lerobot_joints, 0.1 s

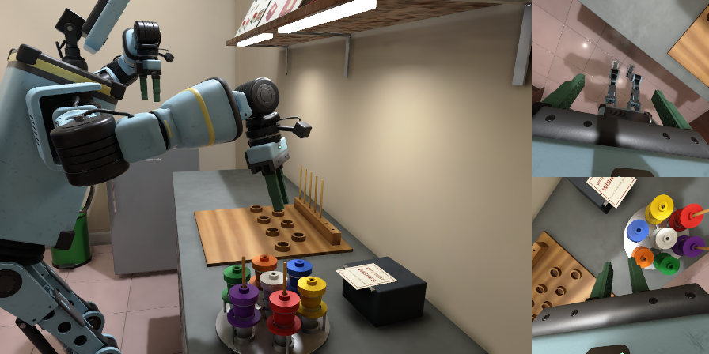R joints 119 104 -82 106 -100 95 -126, 338 -640 204, 16 -21 -96, -79 -61 0, 26. L joints 131 30 -65 113 120 -113 93, 348 114 364, 0 0 -100, 0 -100 0, 110. Torso joints 437. Base. Camera -129 -1251 456, 56 79 -26, 82 -57 1
{"right_j1.pos": 118.9, "right_j2.pos": 103.5, "right_j3.pos": -81.9, "right_j4.pos": 106.4, "right_j5.pos": -100.1, "right_j6.pos": 94.7, "right_j7.pos": -126.4, "right_grip.pos": 23, "left_j1.pos": 131.4, "left_j2.pos": 29.6, "left_j3.pos": -65.1, "left_j4.pos": 113.2, "left_j5.pos": 120.0, "left_j6.pos": -112.9, "left_j7.pos": 93.3, "left_grip.pos": 100, "t1.pos": 437.2, "forward.pos": 0.0, "left.pos": 0.0, "turn_left.pos": 0.0}

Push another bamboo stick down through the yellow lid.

{"right_j1.pos": 117.1, "right_j2.pos": 96.7, "right_j3.pos": -81.2, "right_j4.pos": 105.2, "right_j5.pos": -99.7, "right_j6.pos": 93.3, "right_j7.pos": -125.3, "right_grip.pos": 23, "left_j1.pos": 131.4, "left_j2.pos": 29.6, "left_j3.pos": -65.1, "left_j4.pos": 113.2, "left_j5.pos": 120.0, "left_j6.pos": -112.9, "left_j7.pos": 93.3, "left_grip.pos": 100, "t1.pos": 437.2, "forward.pos": 0.0, "left.pos": -0.1, "turn_left.pos": 0.0}
